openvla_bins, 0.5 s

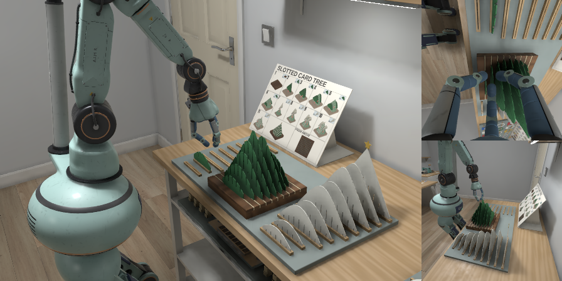R 4 3 1437, 25 87 42, 97 -25 -7, 19, tips 0 -18 146, 15 9 146, -15 9 147. Base. Camera 797, -5 -90 -43

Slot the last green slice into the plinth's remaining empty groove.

106 120 191 136 179 179 34 128 128 128 128 128 128 128 128 128 128 128 128
